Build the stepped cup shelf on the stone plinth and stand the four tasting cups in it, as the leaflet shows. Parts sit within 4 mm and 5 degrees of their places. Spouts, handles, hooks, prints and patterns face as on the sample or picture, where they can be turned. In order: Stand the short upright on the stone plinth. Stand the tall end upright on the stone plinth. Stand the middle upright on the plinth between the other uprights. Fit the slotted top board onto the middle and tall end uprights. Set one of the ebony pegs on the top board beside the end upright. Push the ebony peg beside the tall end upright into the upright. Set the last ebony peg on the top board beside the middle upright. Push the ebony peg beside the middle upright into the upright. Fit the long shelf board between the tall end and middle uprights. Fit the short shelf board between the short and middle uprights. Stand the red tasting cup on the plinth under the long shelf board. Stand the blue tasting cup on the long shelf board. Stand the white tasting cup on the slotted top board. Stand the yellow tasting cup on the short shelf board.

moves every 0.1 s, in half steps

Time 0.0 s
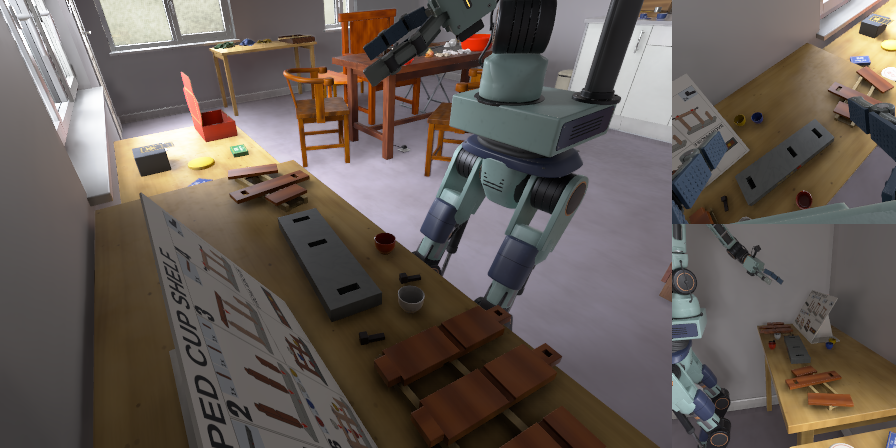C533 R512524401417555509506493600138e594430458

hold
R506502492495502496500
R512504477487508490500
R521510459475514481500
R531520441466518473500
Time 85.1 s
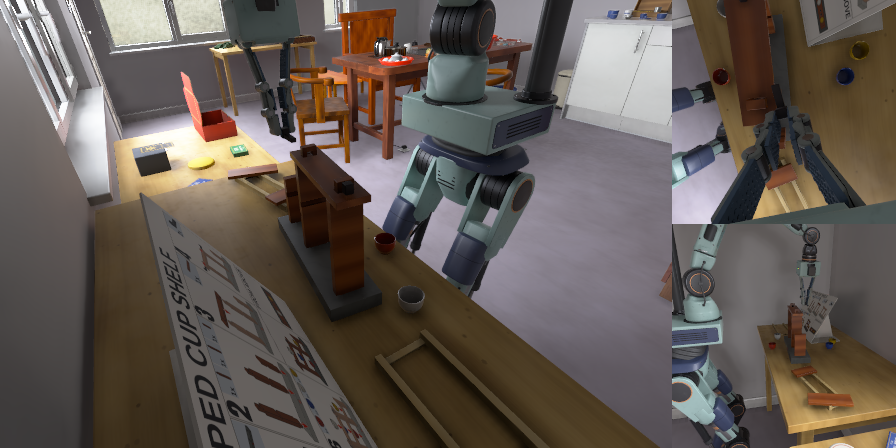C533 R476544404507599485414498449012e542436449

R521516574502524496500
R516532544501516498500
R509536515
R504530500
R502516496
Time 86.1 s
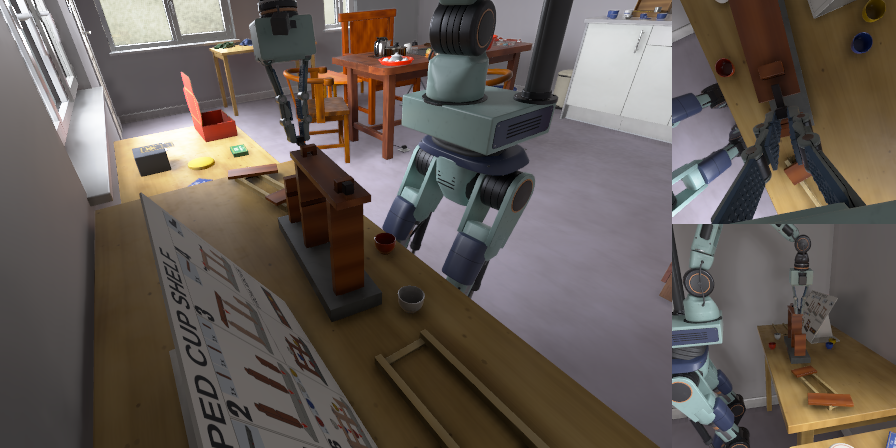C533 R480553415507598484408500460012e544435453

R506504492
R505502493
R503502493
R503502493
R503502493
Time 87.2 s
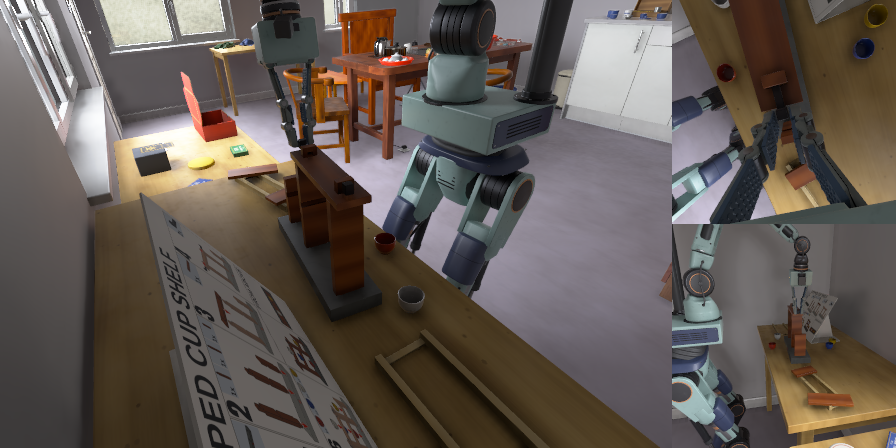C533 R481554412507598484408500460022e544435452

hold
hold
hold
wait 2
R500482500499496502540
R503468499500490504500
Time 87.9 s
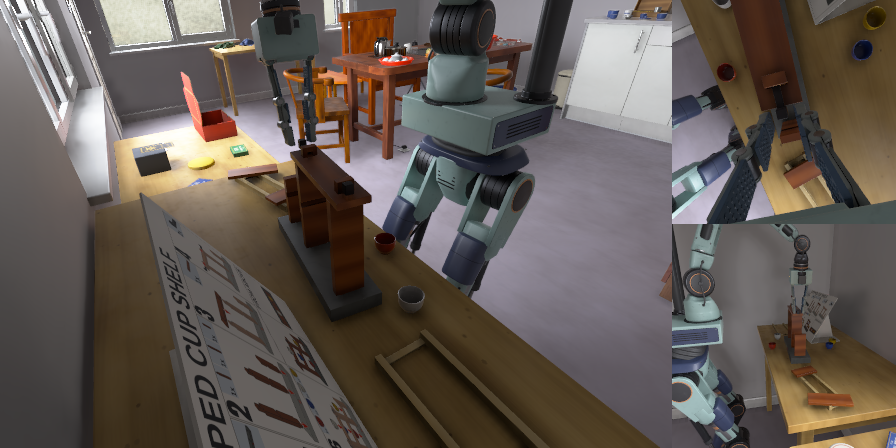C533 R481551412506598484409499458031e545435453

R504474495500470511500
R505490489502448516500
R505498487504434521500
R507496488503426523500
R508496490506426522500
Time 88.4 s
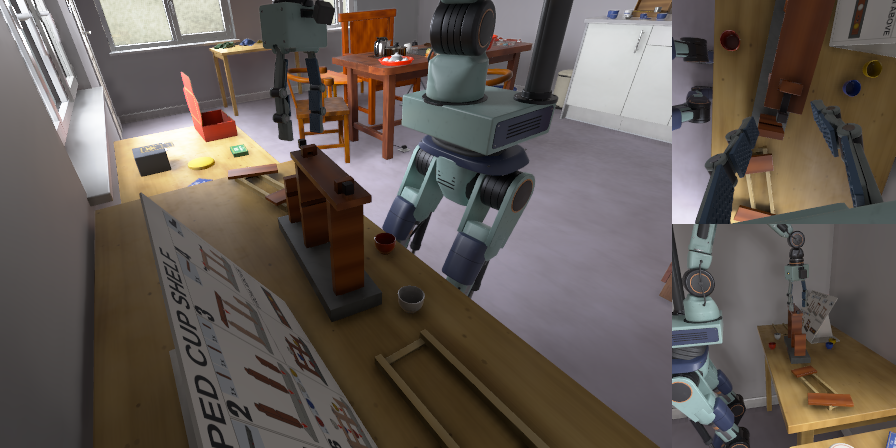C533 R483548409497599487446487417068e550433456

R506496490509428521500
R505496487510426522500
R507496488511428520500
R507496488512430518500
R506498490515432517500
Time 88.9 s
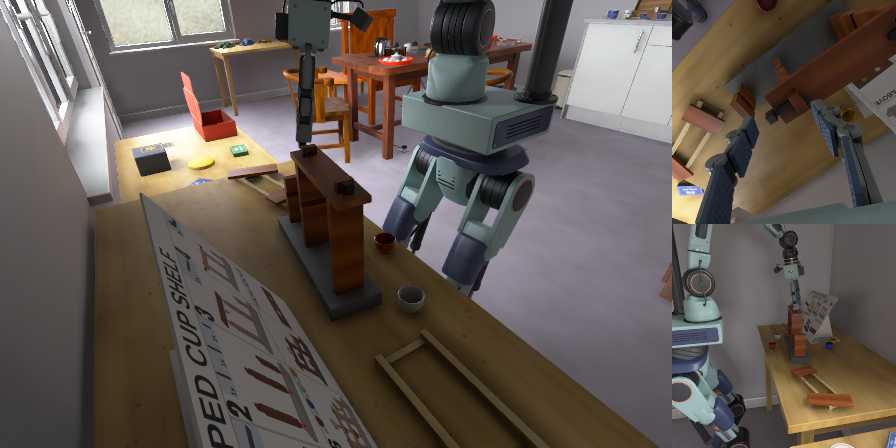C533 R485547406485598492514494401068e554432458

R506502492514444514500
R503508493509460510500
R502518496504478506500
R500524500
R500516500
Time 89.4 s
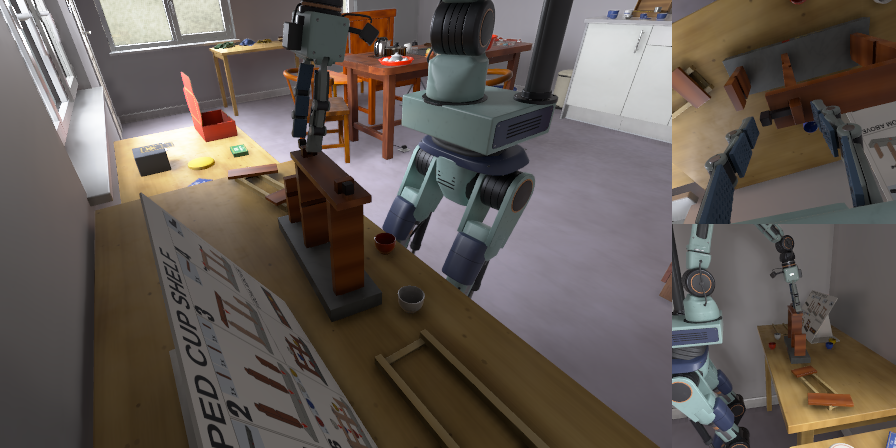C533 R485551404480598493539502408068e554432457

hold
R500500500500500500500
hold
R500500500500500500470
hold
R500500500
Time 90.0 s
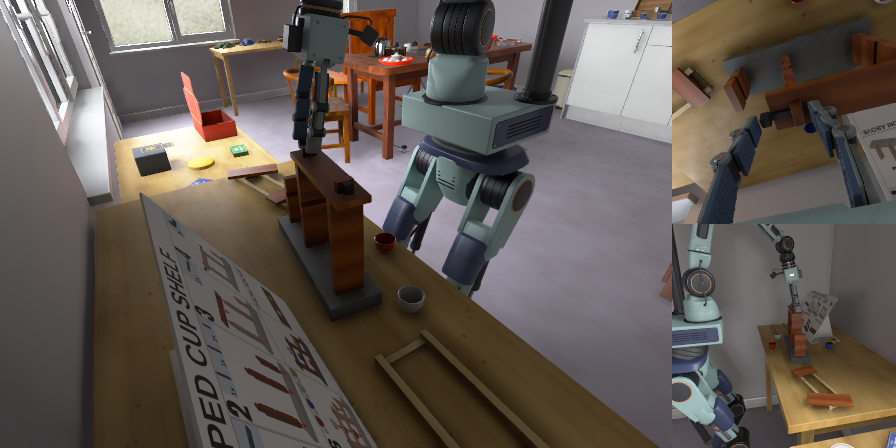C533 R485551405480598493539502408056e554432457

R501502498498500499500
R502502496496500498500
hold
R501502498
hold
R501502498498500499507
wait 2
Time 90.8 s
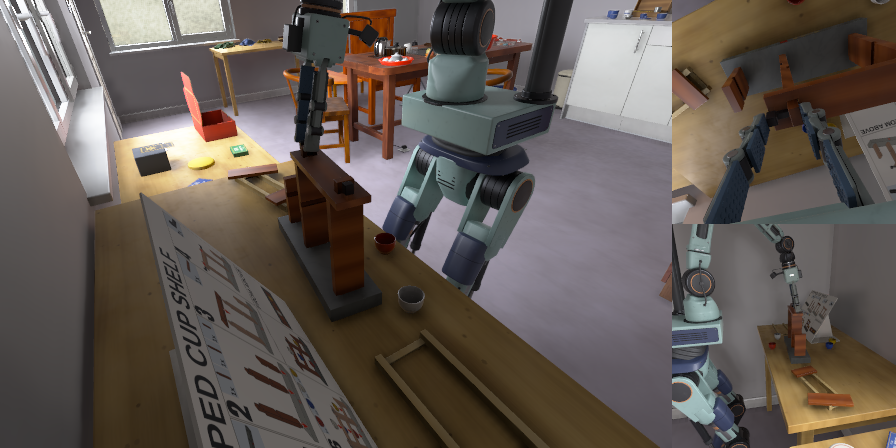C533 R486551404481598492539500408041e554432457

R503502493498500499490
R505502487
R505502489
R502502496500500500481
hold
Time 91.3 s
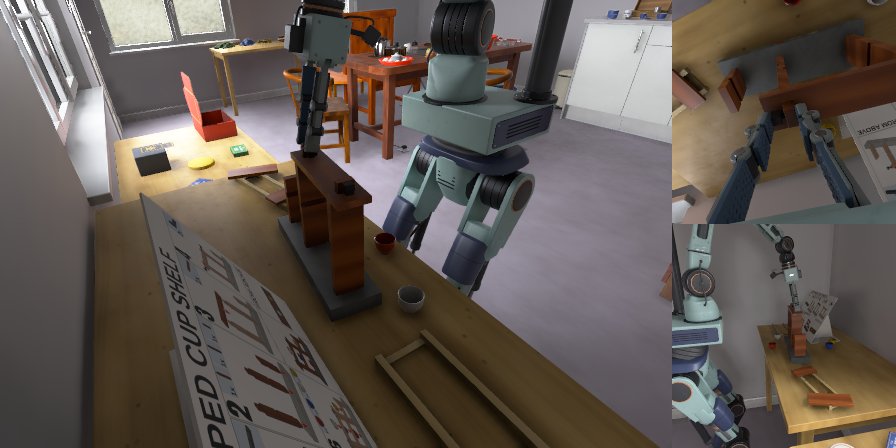C533 R486551402480598492539500408026e553432457

hold
hold
hold
R500502500499500497540
R500502500499502497540
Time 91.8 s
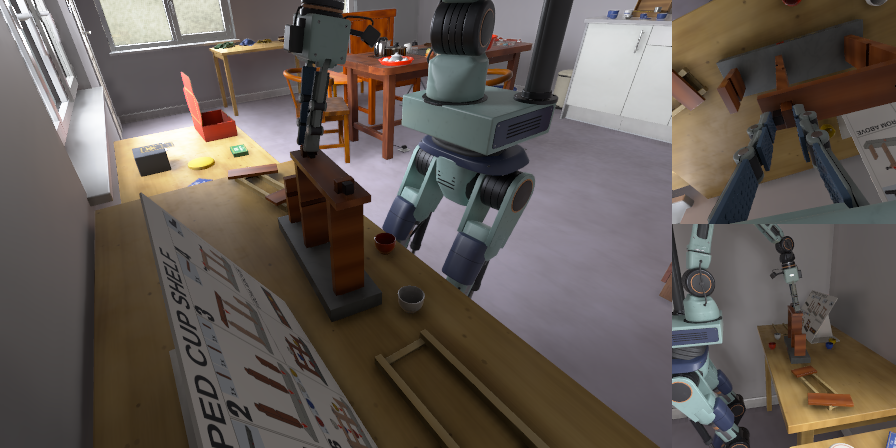C533 R486551402481598491540500408025e553432457

R500502500500502500540
R500502500500500500540
R500502500500500500540
R500502500500500500540
R500500500500500500540
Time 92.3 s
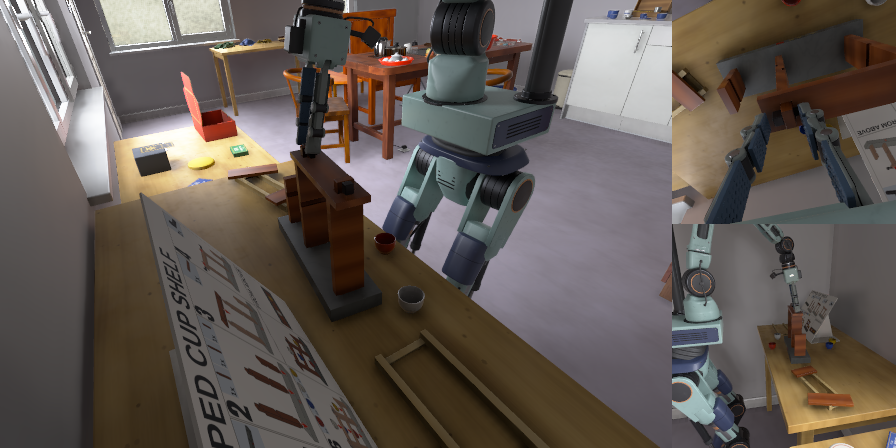C533 R486552402481598491539500408045e553432457

hold
hold
hold
hold
hold
R502480501
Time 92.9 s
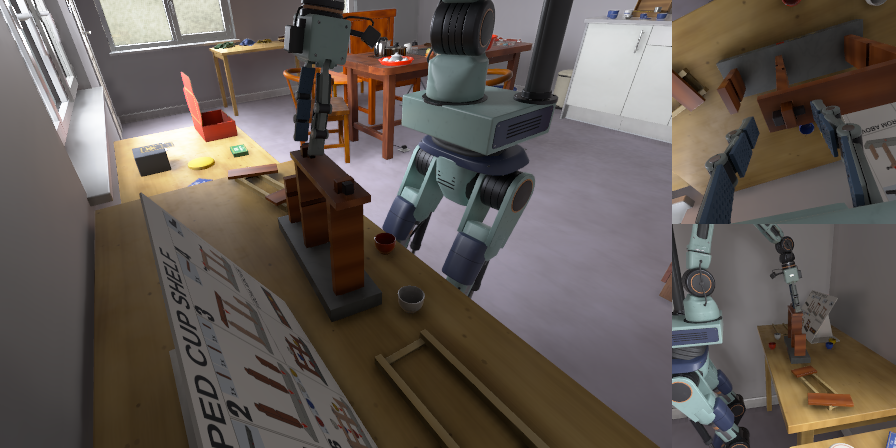C533 R486551403481598491539500408068e553432457

R501462503
R496452516
R484456532500502500500
R468484560501504503500
R453514587503504503500
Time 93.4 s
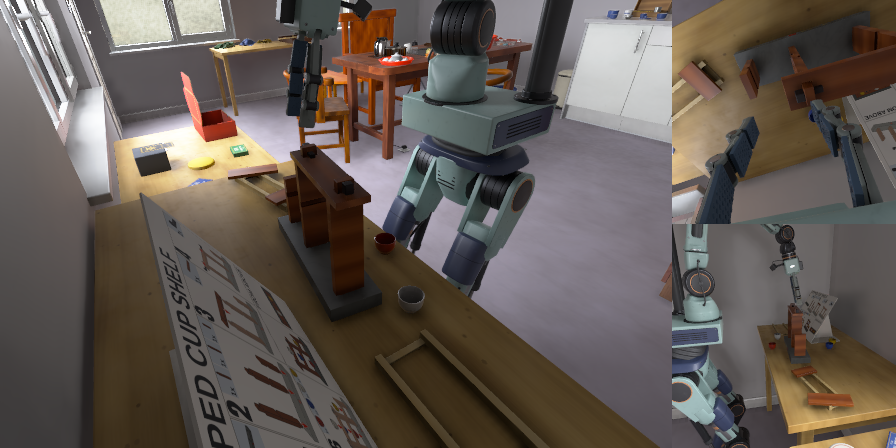C533 R482543413479597492538501407068e558430463

R448534600501504503500
R445540601498506504500
R447544601498506504500
R448546604501506503500
R449546602500506504500
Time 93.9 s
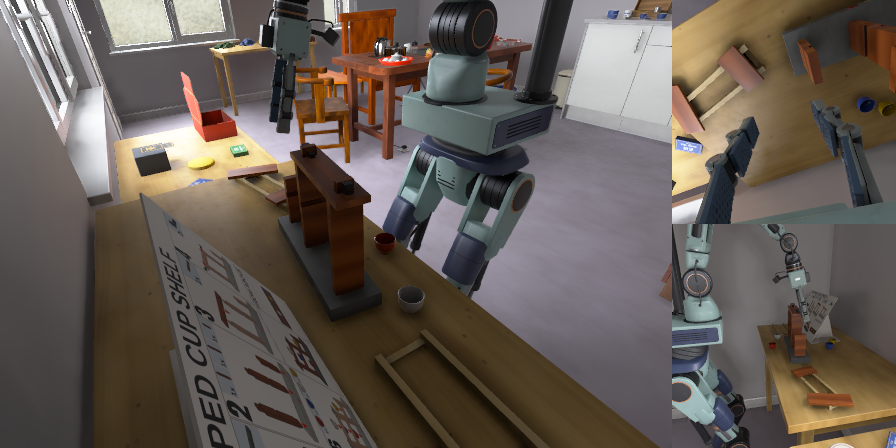C533 R467554441477597492533500406068e552431464

R450546600498506504500
R449548602498506504500
R447548601498506504500
R450546600500504504500
R450546600500504504500
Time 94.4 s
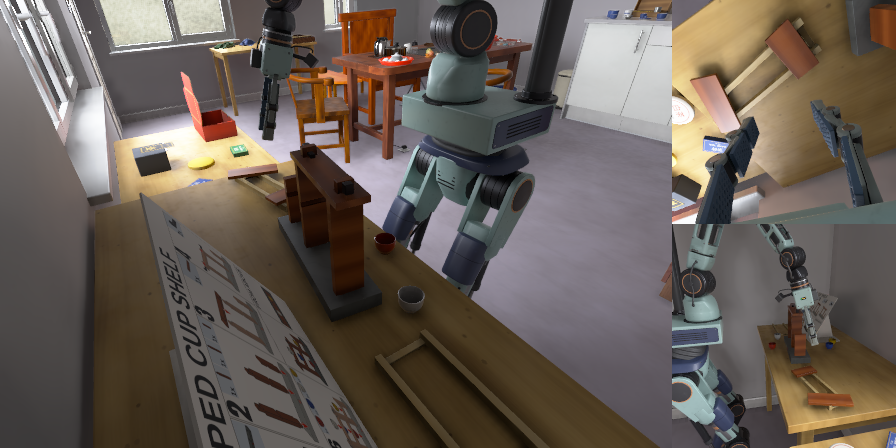C533 R454567469474596492528499404068e535436467

R450546600498506504500
R450546598498506504500
R450544598498504504500
R455542592498504504500
R465544570
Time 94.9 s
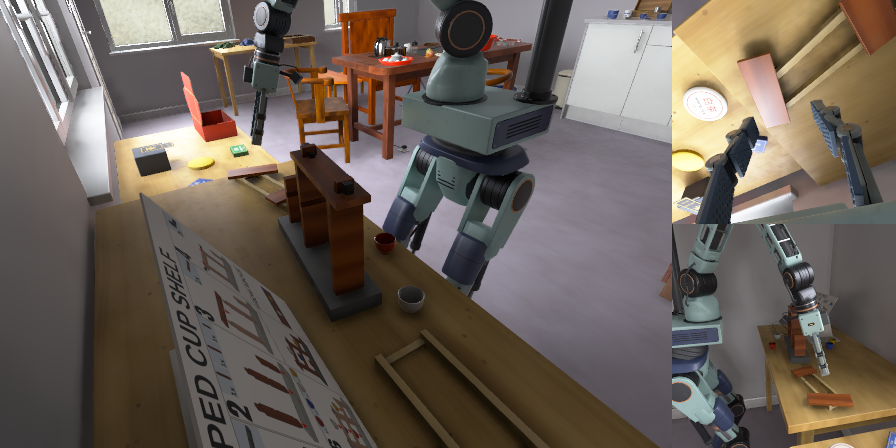C533 R441580495471595491524498403068e517446481

R473544543501504503500
R483536519
R492526503
R498514499
hold
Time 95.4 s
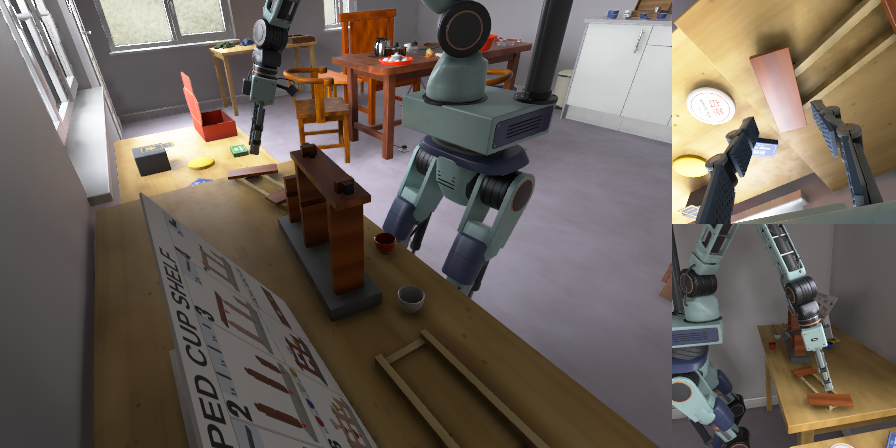C533 R438587499470595491523498403068e510452486

hold
hold
R500500500
R500504500
R498518499
R496536498e478520506
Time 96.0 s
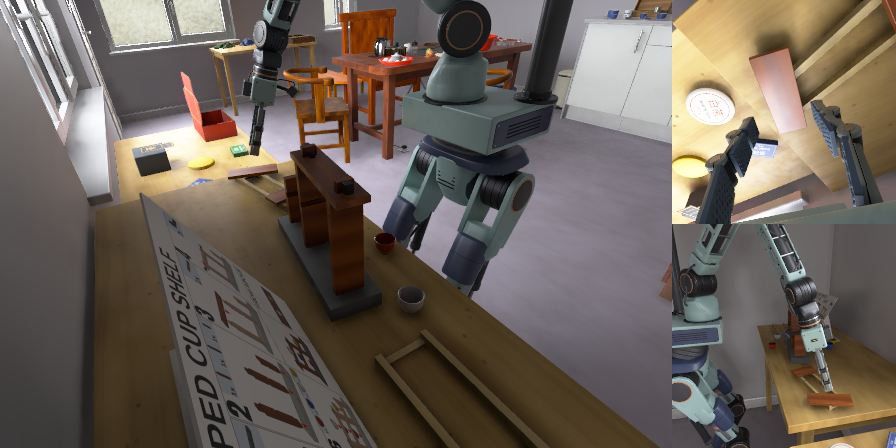C533 R438589499470595491523498403068e510452487

R493550497
R491554496500498500500
R490546498
R492536499
R494526498
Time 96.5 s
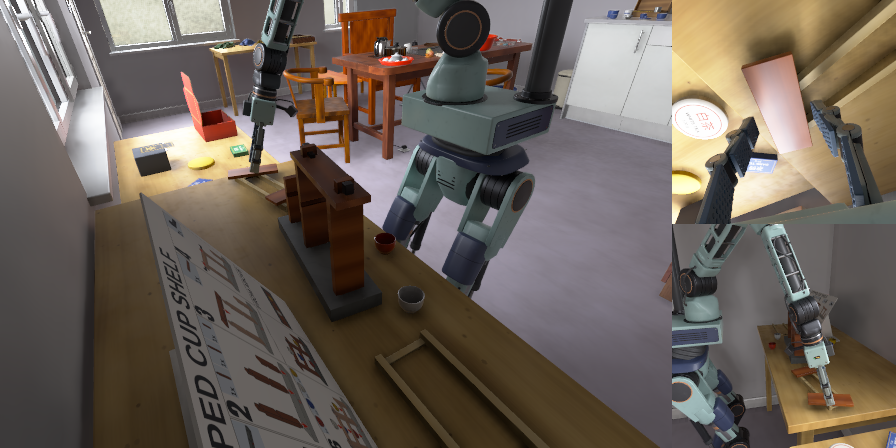C533 R436602498471595491523498403068e502461491

R496520498
R498512499
R500504500
hold
hold
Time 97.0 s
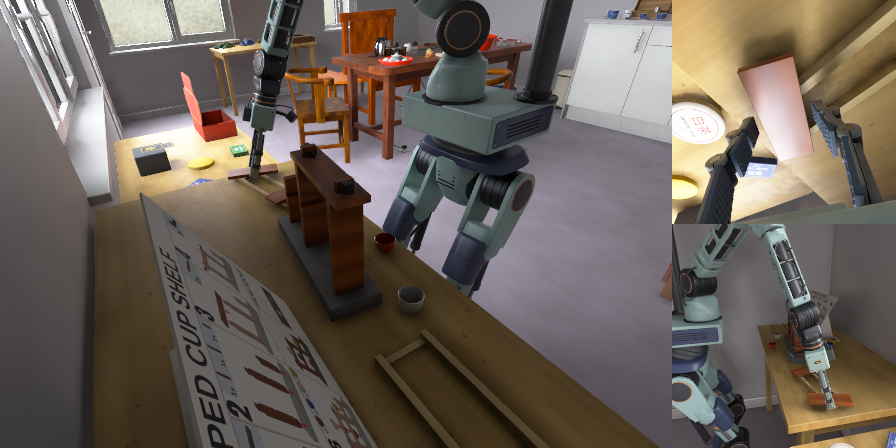C533 R435604498470595491523498403068e501463492

R500500500500500500460
R500500500500500500460
R500500500500500500460
R500500500500500500460
R500500500500500500490
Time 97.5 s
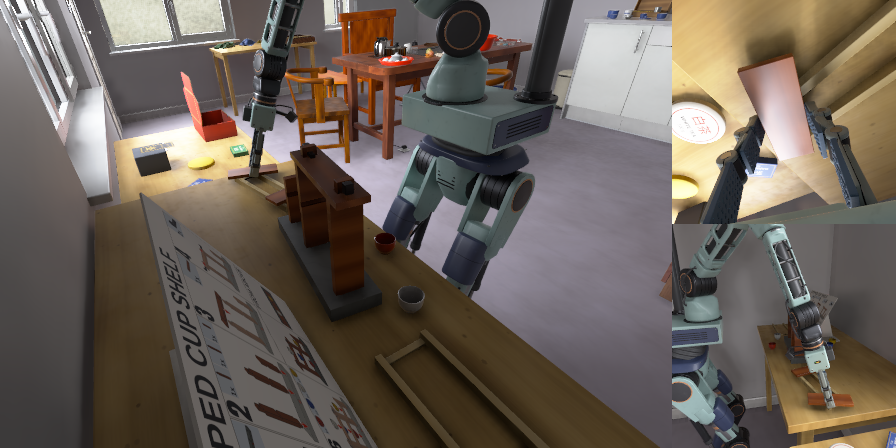C533 R435604498470595491523498403052e501463492

R501500498500500500490
R501500498500500500490
hold
hold
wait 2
R502482501
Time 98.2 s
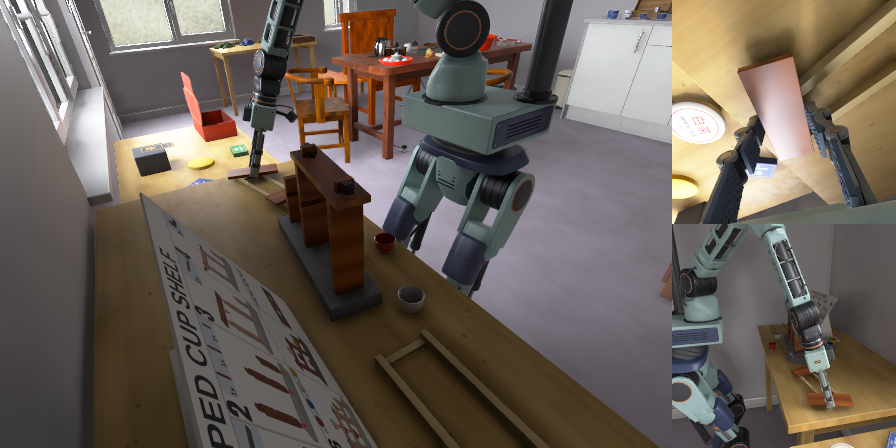C533 R435604498470595491523498403051e501463492

R504460500
R506442496500502500500
R508436486500506500500
R520432463501512498500
R534430438501518498500
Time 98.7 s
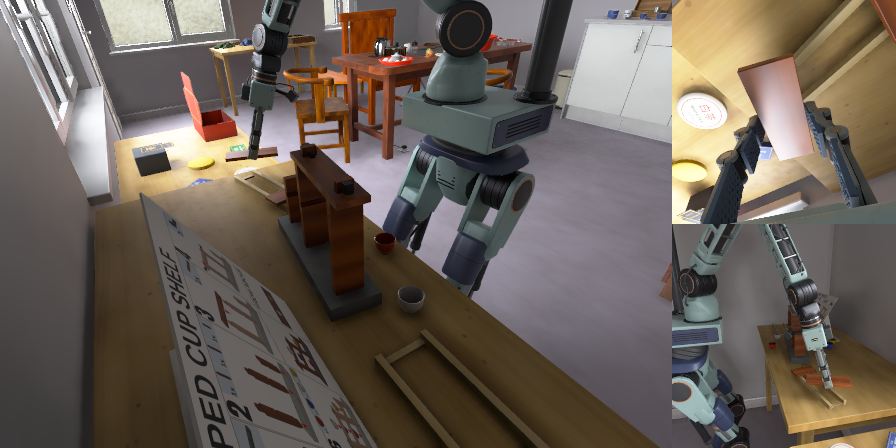C533 R439588492470595493517498401051e509452483

R544430421501522498500
R547430413501524498500
R549432408501522498500
R553434405501520498500
R554438406501518498500e591468447
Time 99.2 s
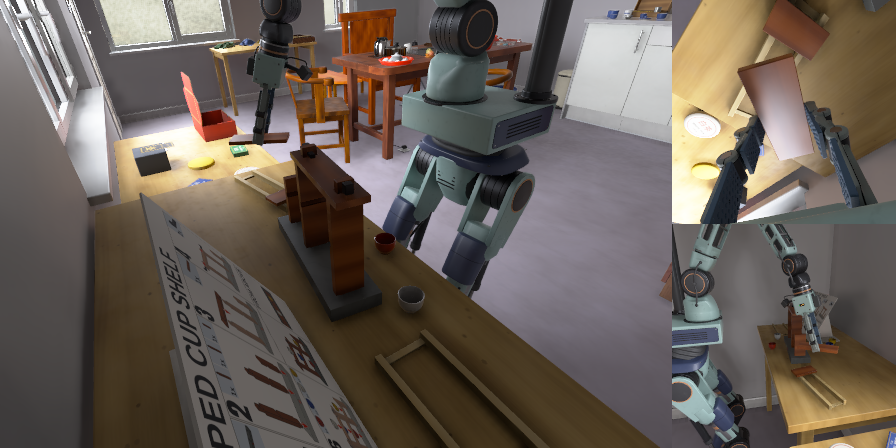C533 R452569468470595500497499400051e530439460

R552442407501516498500e587472473
R552446407501514498500
R553446403501512498500
R557448400500512500500
R557452398500514500500
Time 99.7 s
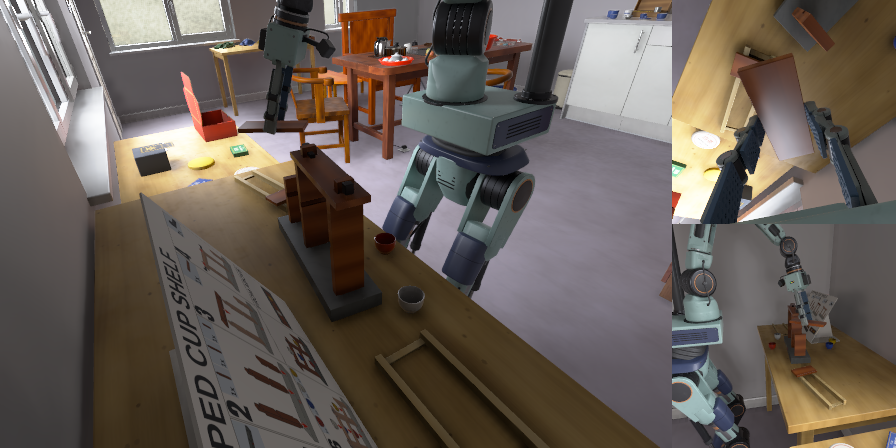C533 R467554441470595505484500401051e553432456

R560456397500512500500
R558460396500512500500
R558462396498512499500
R559466395498512499500
R562470394498512499500
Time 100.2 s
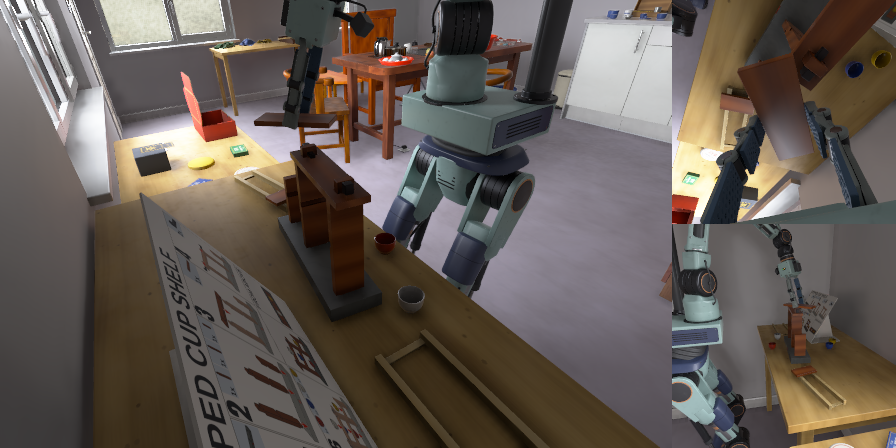C533 R483543412470595508473500404051e561431457

R562476394500510500500
R562480394500510500500
R561488395500510500500
R554500408498508499500
R546512422498506499500
